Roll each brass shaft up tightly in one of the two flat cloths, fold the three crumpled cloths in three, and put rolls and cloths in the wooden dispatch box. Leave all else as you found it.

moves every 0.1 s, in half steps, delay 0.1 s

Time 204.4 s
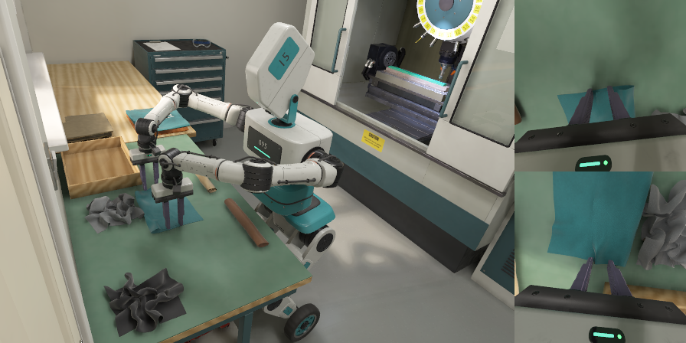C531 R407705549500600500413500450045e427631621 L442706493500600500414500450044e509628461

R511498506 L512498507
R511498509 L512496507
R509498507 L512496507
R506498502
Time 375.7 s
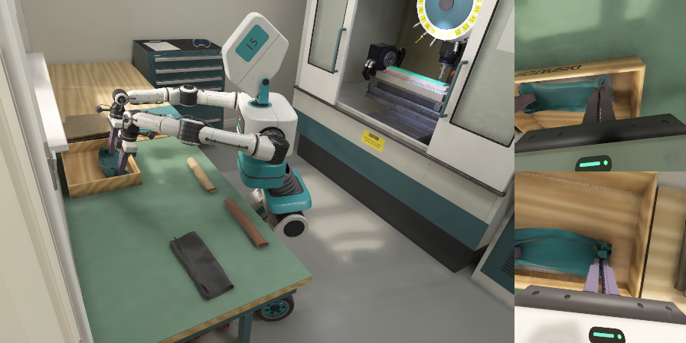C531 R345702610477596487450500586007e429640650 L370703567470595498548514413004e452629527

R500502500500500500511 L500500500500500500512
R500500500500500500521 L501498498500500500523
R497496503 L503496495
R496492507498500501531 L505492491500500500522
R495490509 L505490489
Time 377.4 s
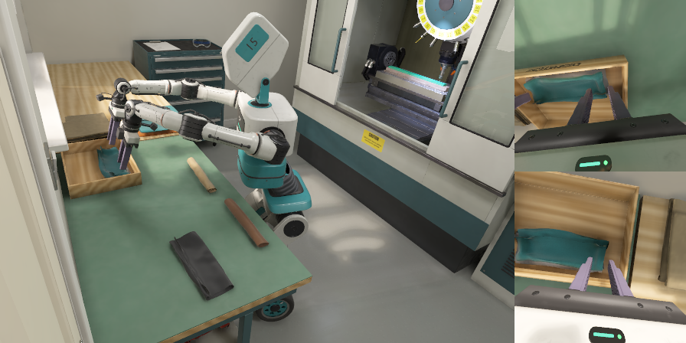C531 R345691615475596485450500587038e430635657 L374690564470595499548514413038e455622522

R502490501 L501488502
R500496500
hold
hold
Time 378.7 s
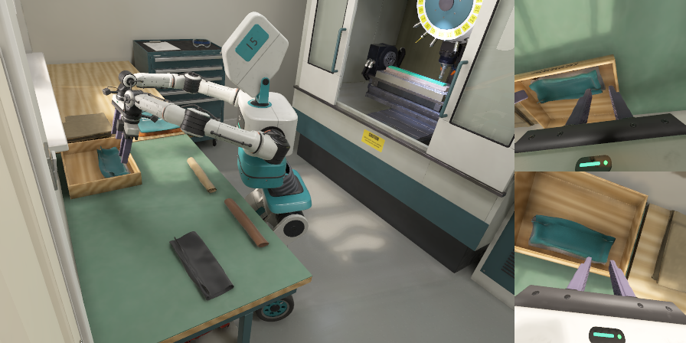C531 R354682614475596486436494577043e431629666 L378680560474597498543509410042e457617519

R566492485508468500500 L517498459497514495500
R569492481508468500504 L516496457497516495500e515494469
R574492478508466500500 L516496457497516495500
R575494476508466502500e510486523 L514498454497516495500
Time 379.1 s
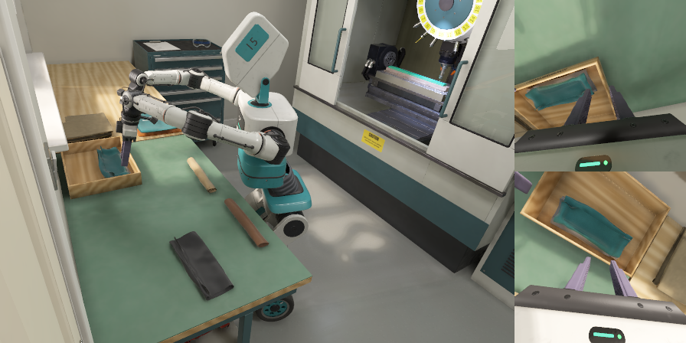C531 R368679611477596487420488558047e434627675 L382679551478598499532506405045e460616512

R575494474510466503500e510484517 L515500452497516495500
R579496474510466501503e508486510 L513500452499516498503
R579496474508468500500 L510500453499516498500
R580498472508468500500 L510498453497516495504
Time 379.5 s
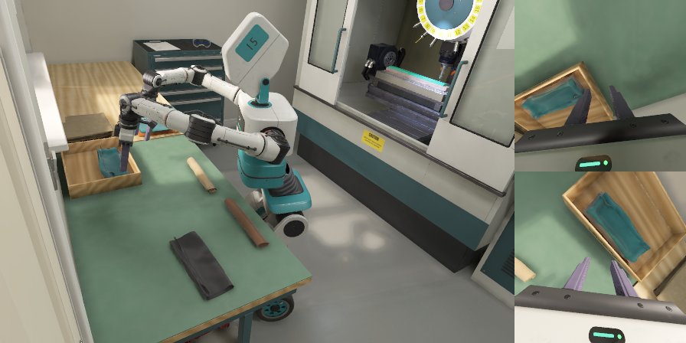C531 R385678605478597488407483534050e436623679 L385679541480598500520504402045e464616504

R582496472508466500500 L510500453497516495500
R586498471508466500500 L510500453499516498504
R587500469508466500500 L510500453499516498500
R586500471506468502500 L509500457499516496500
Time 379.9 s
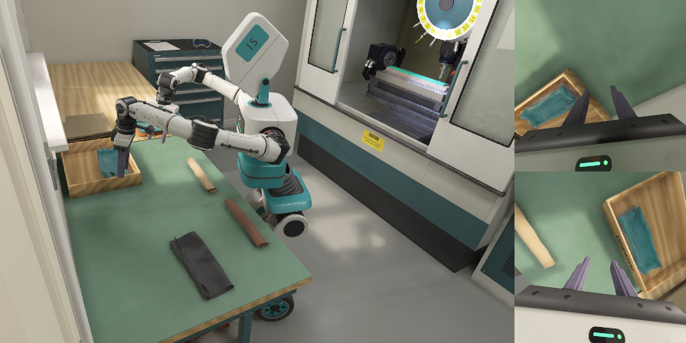C531 R404677599479597489402480508050e437621679 L387678530483599501507502400050e467618498

R577502475506472502500 L505500464499514496500e507500489
R568504479506476500503 L506500470499512496500
R563510480504476499500 L505500472499510498500
R563516482504478499500 L505504472501510498500
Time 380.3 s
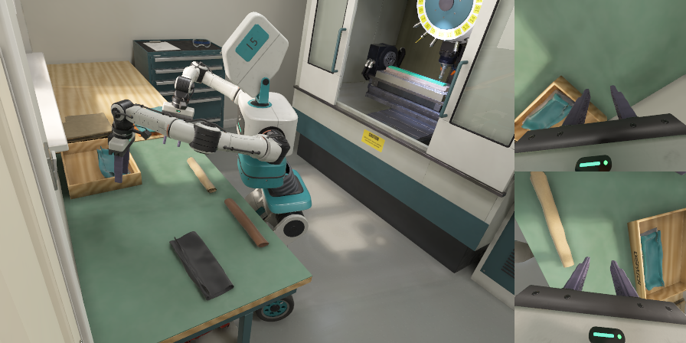C531 R421678593480597489403479485050e436619676 L389678522486599502496502400050e468618494

R561520481504480499500 L505504474501512498500
R559522481504480501500e499490473 L504504476501512496500
R559526481504480501500e498492470 L504504478499510496500
R558530482504482501500 L504504478499508498500
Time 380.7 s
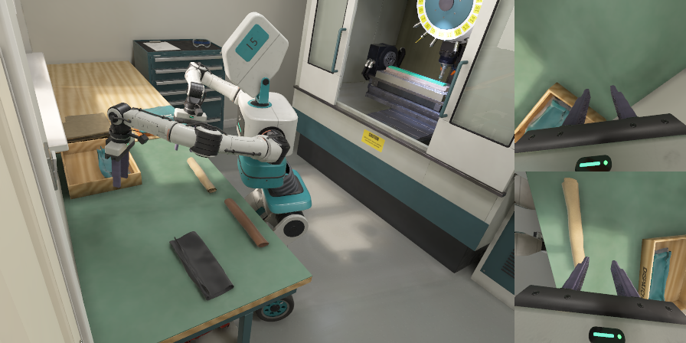C531 R435682589481598489408478469053e435618670 L390679516489599504487503401050e469620492

R554532483504484501500 L501506480501508498500
R552532483502484499500 L500506484501508498500
R545528487502486499500 L501504488501508498500
R534522490502490501500 L501502490501506498500
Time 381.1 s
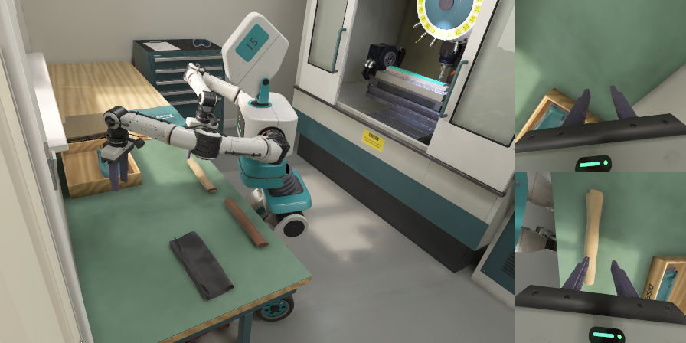C531 R448689585482598490413479456053e434618663 L391680512491599505481503402050e469621491

R523516492 L500502494501504498500
R514510495500498500500 L499502498
hold
R502502501
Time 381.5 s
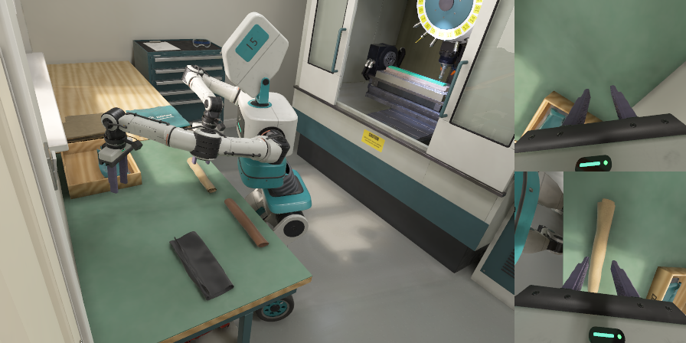C531 R453693583481598490415479452053e434619658 L391681510492600506477504403050e469622491

hold
hold
R500502500
R501506498
R501514498
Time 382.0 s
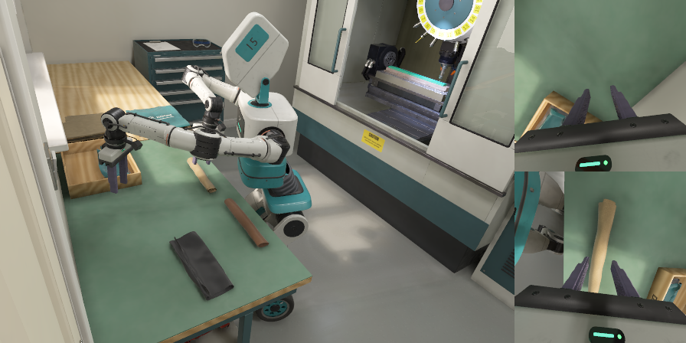C531 R453693583482598489415479451053e434619658 L391681510492600505477504403050e469622491

R500518500500502500500
R500522500500504500500
R501526498
R501524498500502500500
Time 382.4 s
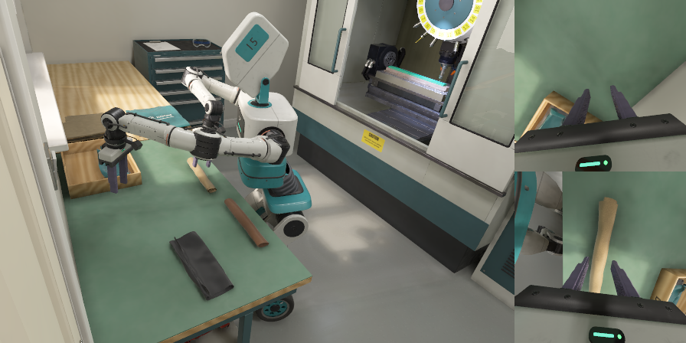C531 R453697583481598490414479453053e433621657 L391681510492600505477504403050e469622491

R498520499
R498518499
R498516499
R498514499
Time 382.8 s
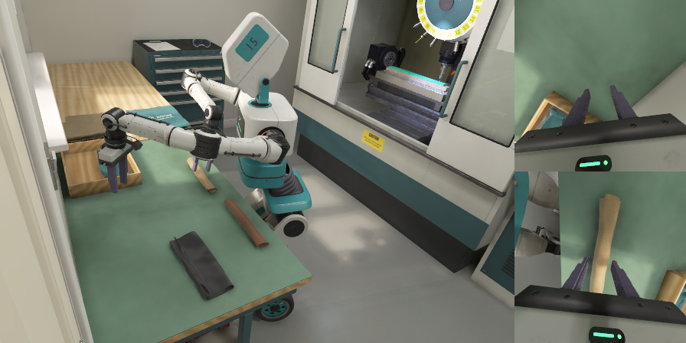C531 R453702583481598490414479453053e432623656 L391681510492600505477504403050e469622491

R498514499
R497514497
R497512497
R499506498
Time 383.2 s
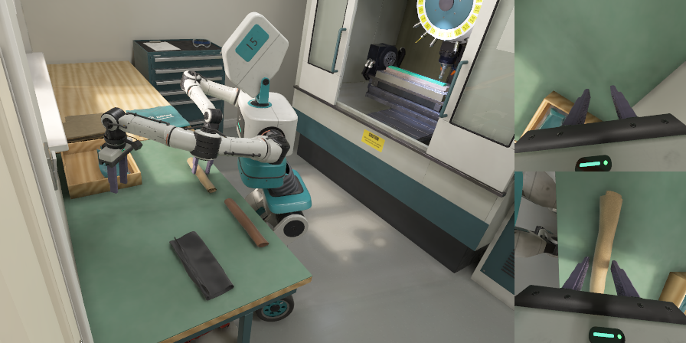C531 R453705583481598490414479453053e432625655 L391681510492600505477504403050e469622491

R498504499
R498502499
hold
R500500500500500500491
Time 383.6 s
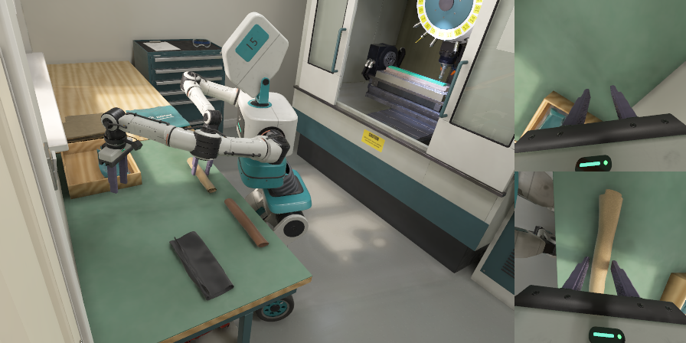C531 R452706582481598490414479453053e431626655 L391681510492600505477504403050e469622491

hold
hold
hold
R500500500500500500492
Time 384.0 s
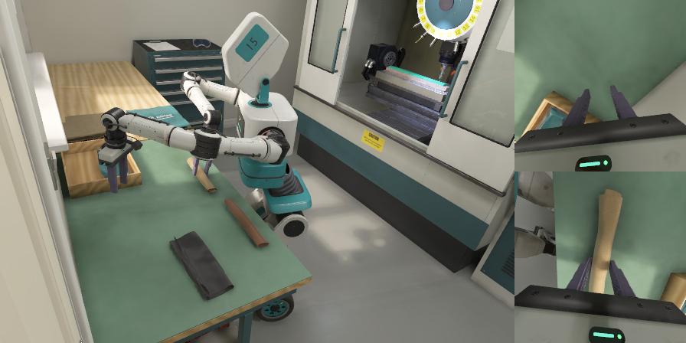C531 R452706582481598490414479453044e431626655 L391681510492600505477504403050e469622491

hold
R500500500500500500492
hold
hold
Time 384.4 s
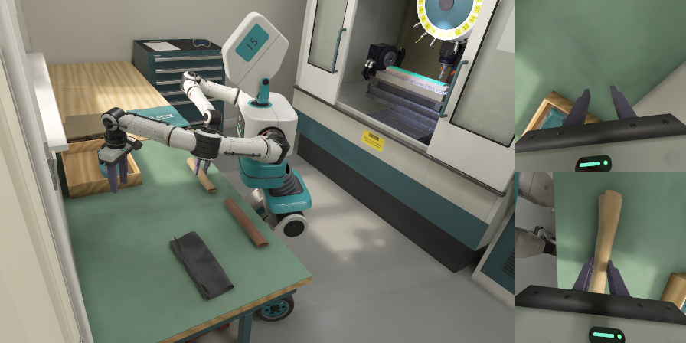C531 R452706582481598490414479453031e431626655 L391681510492600505477504403050e469622491

R498500499500500500490
R500500500500500500490
R498502499500500500490
R498502499500500500490
R498502499500500500490
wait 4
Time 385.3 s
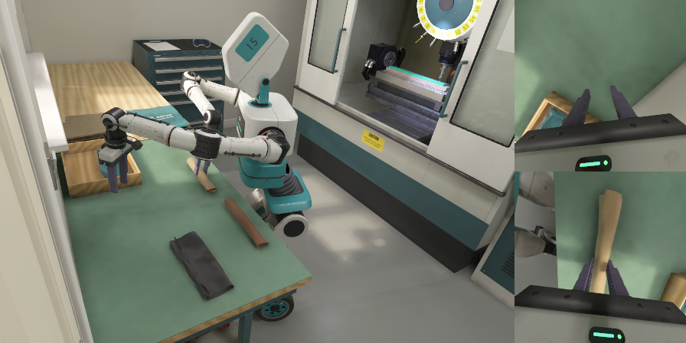C531 R452706583482598490414479453029e431626655 L391681510492600505477504403050e469622491

hold
R498500499
hold
R498496499
R498492499
R497488497
R499480498
R497474497
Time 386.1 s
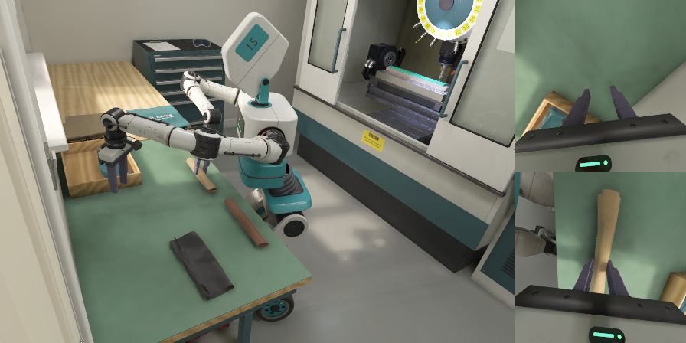C531 R452705582482598491414479453029e432625655 L391681510492600505477504403050e469622491

R492470498
R492466498498500501500
R492466498
R492472498
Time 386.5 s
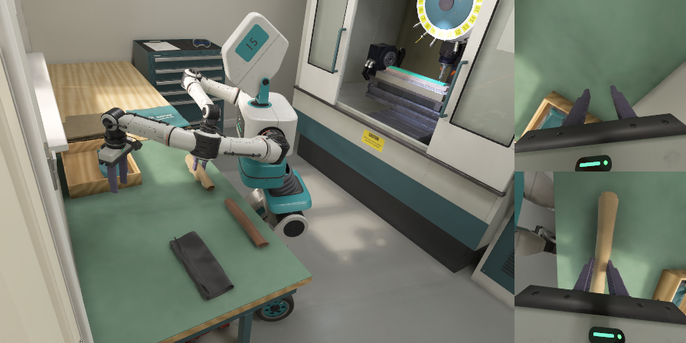C531 R451699582481598490414479453029e432623657 L391681510492600505477504403050e469622491

R493476496499498502500
R496482499
R498488499
hold
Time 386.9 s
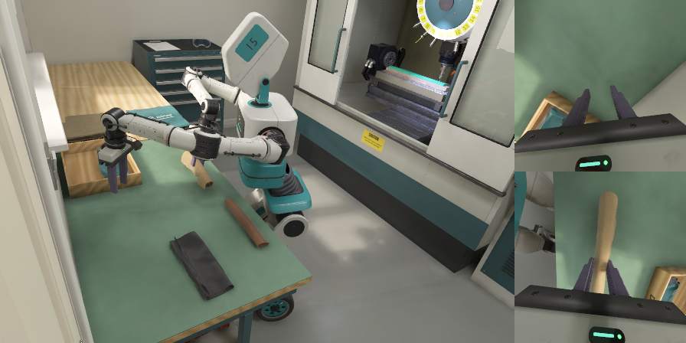C531 R449694582481598490415478452029e433621657 L391681510492600505477504403050e469622491

hold
hold
hold
hold
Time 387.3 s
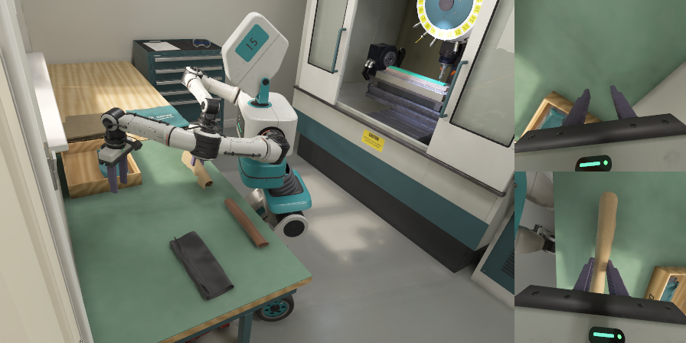C531 R449694581480597490415478452029e433621657 L391681510492600505477504403050e469622491

hold
hold
hold
hold
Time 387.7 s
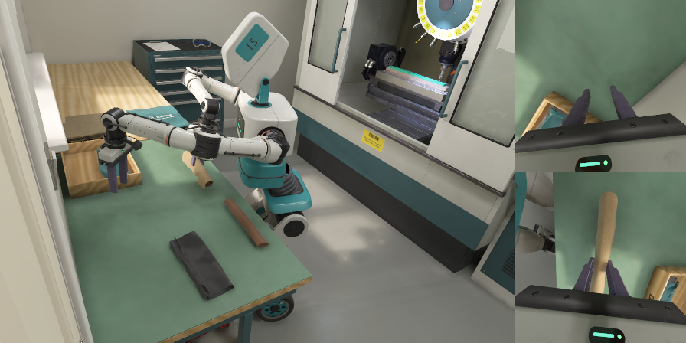C531 R449694581480597489415478452029e433621657 L391681510492600505477504403050e469622491

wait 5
R500492500
R498486501498502499500e505488505
R493478502
R491472504499502502500
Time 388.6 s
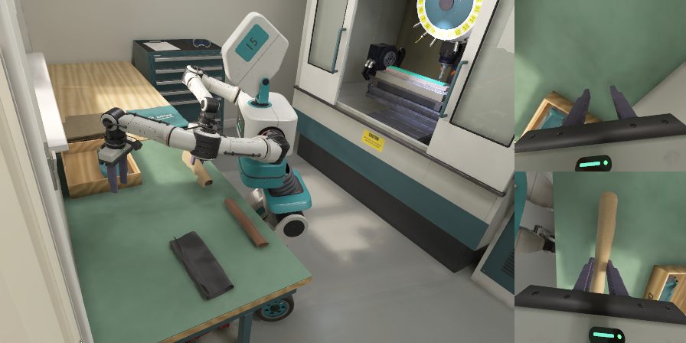C531 R448692582480597489414478453029e433619658 L391681510492600505477504403050e469622491

R486466507499504502500
R482460512498508501500
R474462518498510501500
R468466520499510502500
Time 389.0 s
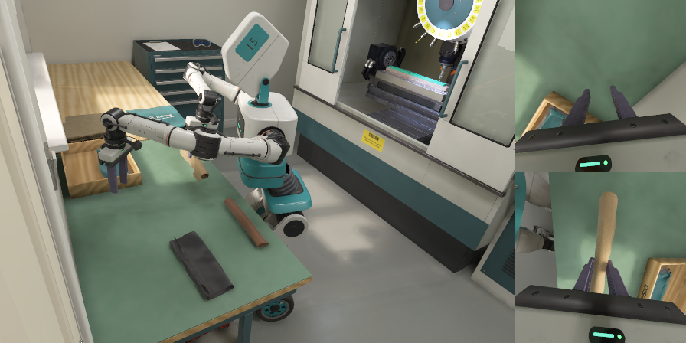C531 R445685584479597489413476457029e435617661 L391681510492600505477504403050e469622491

R462470527499512502500
R456472534499514504500
R452478539499514504500
R452482541499514502500
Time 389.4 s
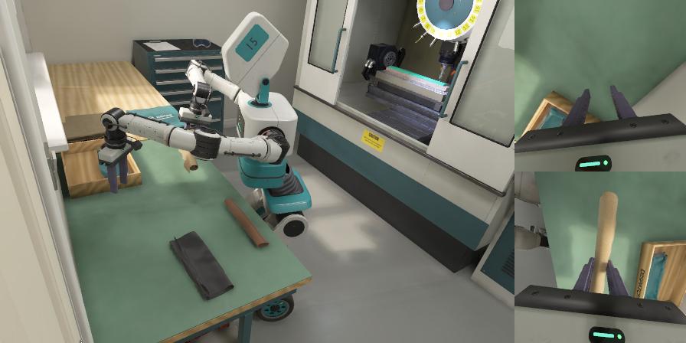C531 R436679590477597491409475466029e436615669 L391681510492600506477504403050e469622491

R454486542499514502500
R454488541499512502500
R456490542501512502500
R458492541501514502500
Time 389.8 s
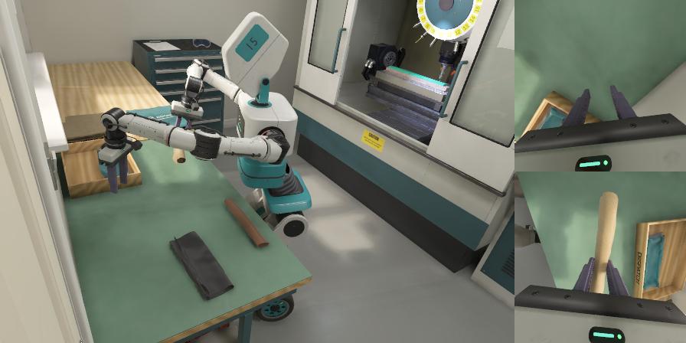C531 R425677600475597493407474475029e438617678 L391681510492600506477504403050e469622491

R464494534499512502500
R471496525499508502500e510500523
R479496517499506502500
R489494510
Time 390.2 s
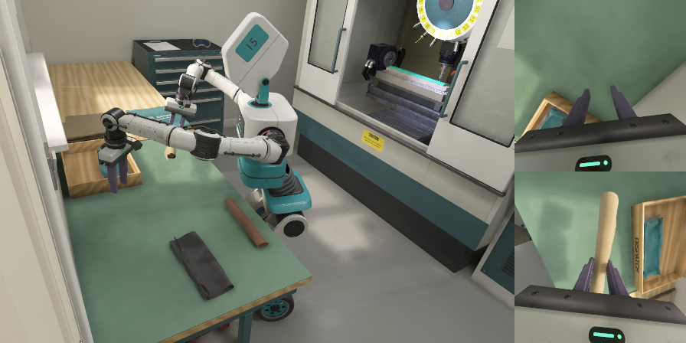C531 R417676607473596495405473482029e440618684 L391681510492600505477504403050e469622491

R497494505
R499496502
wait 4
B499500500
B497500500
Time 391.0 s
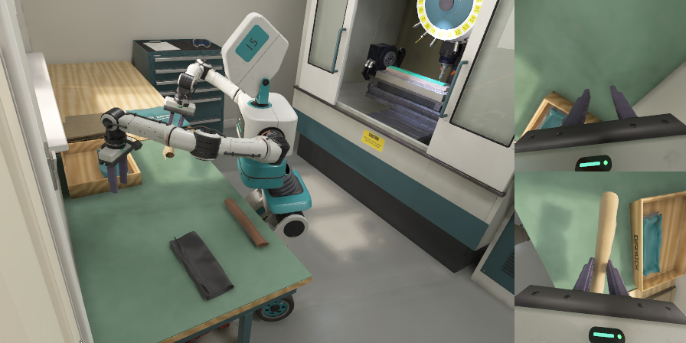C531 R416676608473596495405473483029e440618686 L391681510492600505477504403050e469622492

B495500500
B494500500
B492500500
B491500501
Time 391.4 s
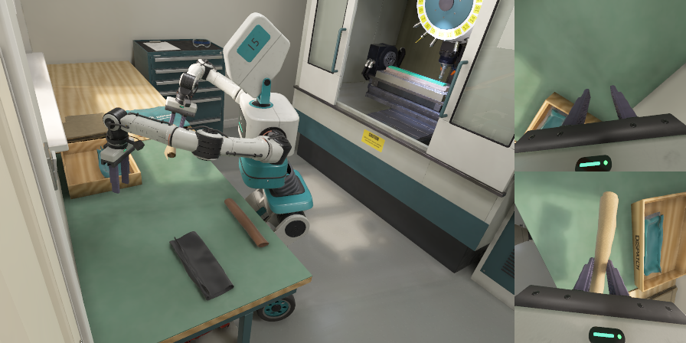C531 R418676608473596495405473483029e442618686 L392681510492600505477504403050e471622492

B491500501
B491500500
B490500500
B490500500
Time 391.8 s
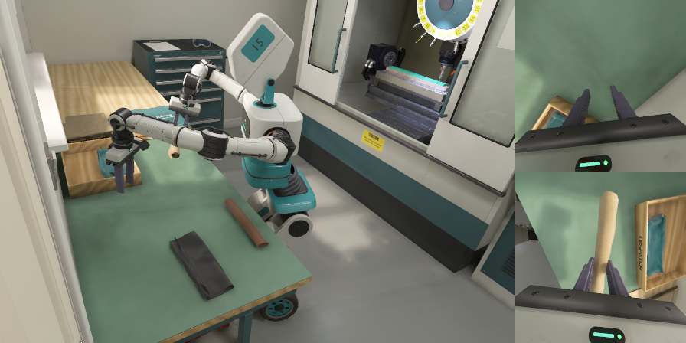C531 R422676608473596495405473483029e446618686 L396681511492600505477504403050e475622492

B491500500
B491500500
B492500500
B493500500
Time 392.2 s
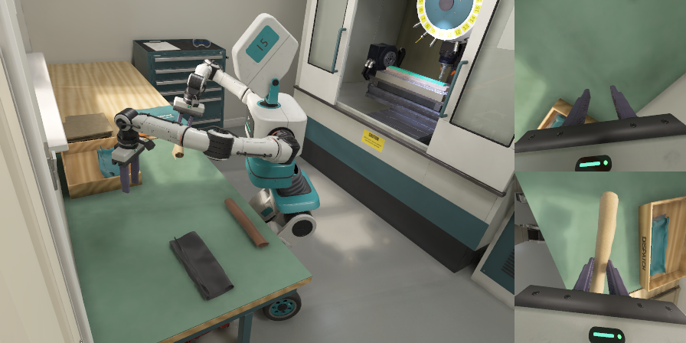C531 R426676609473596495405473483029e450618687 L401681512492600505477504403050e479622493

B494500500
B495500500
hold
B499500500
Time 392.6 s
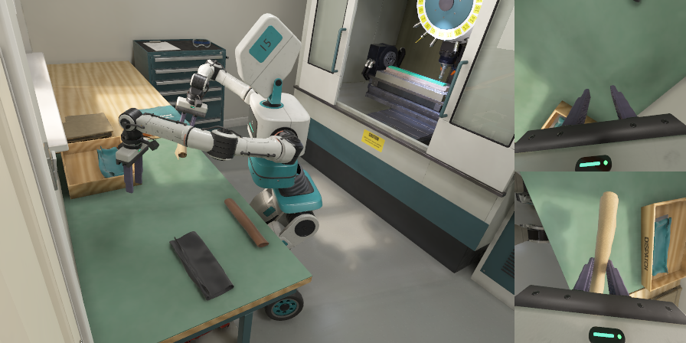C531 R429676610473596495405473483029e453618688 L404681512492600505477504403050e482622494

B500500501
B500500503
B500500505
B500500507
